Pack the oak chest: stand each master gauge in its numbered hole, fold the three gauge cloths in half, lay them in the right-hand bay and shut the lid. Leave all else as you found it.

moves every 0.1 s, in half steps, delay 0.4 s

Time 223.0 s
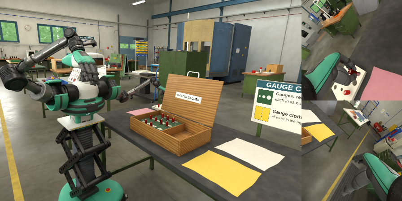C513 R431530465500600500575500434096t515488623i521606624m504606625r487607622l472604602e343529469 L532606692501600501400501490008t515467624i524447625m506441625r490457556l478458551e435599680

L428466430500526503500e481512495
L433466423498526501500e488510494
L443470417498528501500e487496503
L454476409498532501500e487484510
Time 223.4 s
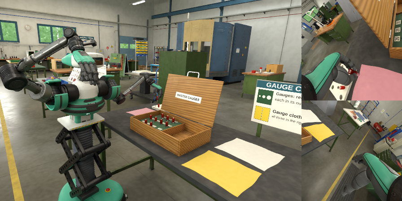C513 R431530465500600500575500434096t515488623i521606624m504606625r487607622l472604602e343529469 L515597677501600500400501508008t515467624i524447625m506441625r490457556l478458551e427602679

L474482401500534503500e507480512
L493490394498536501500e527484509
L510496393498536501500e546484507
L523502396498534501500e556480507
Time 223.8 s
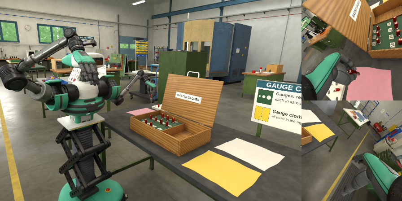C513 R431530465500600500575500434096t515488623i521606624m504606625r487607622l472604602e343529469 L502590662501600501403501526008t515467624i524447625m506441625r490457556l478458551e423604678

L529504397498532501500t500487495i499505498e561474506
L529508397497532500500e561468503
L526506394497530500500e562464502
L523510396497526500500e562468498
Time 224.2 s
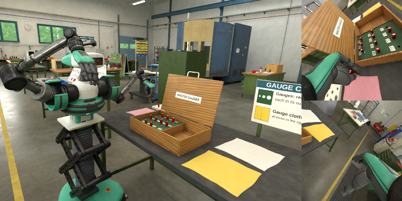C513 R431530465500600500575500434096t515488623i521606624m504606625r487607622l472604602e343529469 L499588641500600501412500548008t515467624i524447625m506441625r490457556l478458551e428600680

L520510396499524498500e565462492
L517512395499522498500e563454494
L513512393499520498500e567450488
L512514392497518500500e568450483
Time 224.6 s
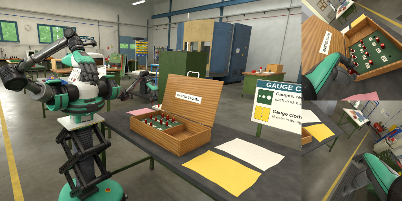C513 R431530465500600500575500434096t515488623i521606624m504606625r487607622l472604602e343529469 L505590621500600501425499566008t515467623i524447624m506441625r490457556l478458551e440594681

L512512392497516500500e570446476
L512514395497516500500
L509514394499516498500t500487496i498504499m500510495
L509514394499516498500
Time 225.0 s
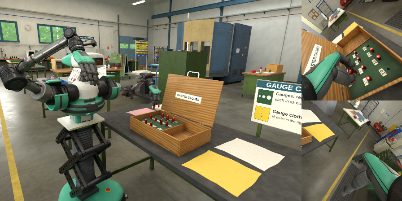C513 R431530465500600500575500434096t515488623i521606624m504606625r487607622l472604602e343529469 L508592599500600501437499577008t515467623i524447624m506441625r490457556l478458551e454585680

L509516394499516498500
L510518396497516500500
L510528411497514500500
L508542435497510500500
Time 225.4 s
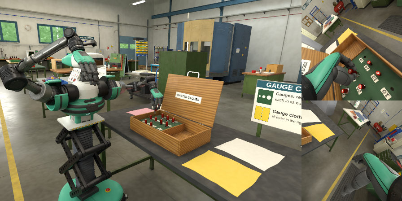C513 R431530465500600500575500434096t515488623i521606624m504606625r487607622l472604602e343529469 L510595578499600501446499584008t515467623i524447625m506441625r490457556l478458551e469572673

L505554464
L502556486499502498500
L502546499e500504500
L501532502e498502501
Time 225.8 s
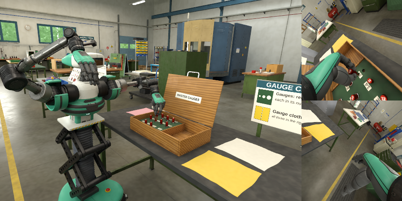C513 R431530465500600500575500434096t515488623i521606624m504606625r487607622l472604602e343529469 L512598560499600501455499589008t514467623i523447625m506441625r490457556l478458551e481560661

L500518500e498500501
L500508500
hold
hold
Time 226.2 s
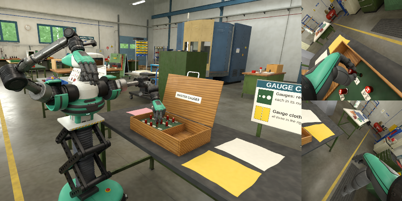C513 R431530465500600500575500434096t515488623i521606624m504606625r487607622l472604602e343529469 L512610553500600501459499591008t514467623i523447625m506441625r490457556l478458551e484559657

hold
hold
hold
hold
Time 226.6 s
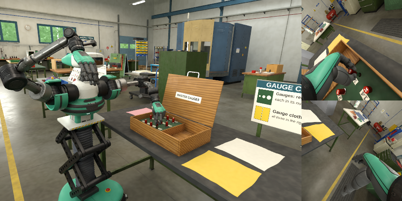C513 R431530465500600500575500434096t515488623i521606624m504606625r487607622l472604602e343529469 L512612553500600500458500591008t514467623i523447625m506441625r490457556l478458551e484559657

hold
hold
L498504501495500496500
L496508501490500497500
L494510502493500498500
L497508502
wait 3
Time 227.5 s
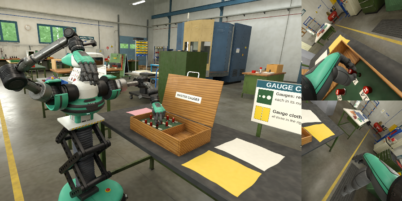C513 R431530465500600500575500434096t515488623i521606624m504606625r487607622l472604602e343529469 L512613553501600498458502591008t514467623i523447625m506441625r490457556l478458551e483560659

hold
L497500500
hold
L498504501
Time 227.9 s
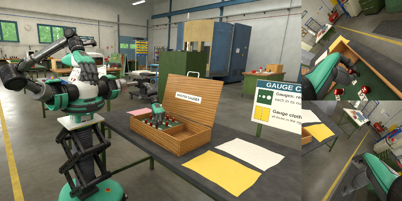C513 R431530465500600500575500434096t515488623i521606624m504606625r487607622l472604602e343529469 L512614553502600496458504591008t514467623i523447625m506441625r490457556l478458551e482561660

L500506500
L500508500
L500506500
hold
hold
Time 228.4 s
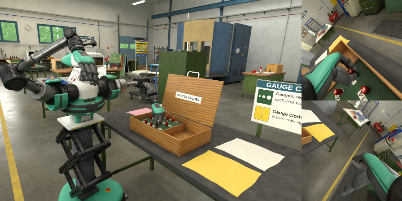C513 R431530465500600500575500434096t515488623i521606624m504606625r487607622l472604602e343529469 L512615553502600496458504591008t514467623i523447625m506441625r490457556l478458551e482561660

hold
L500506500t500487496i500503499m500511495
L500512500
L500516500
L500512500t499489497i499501499m499510495
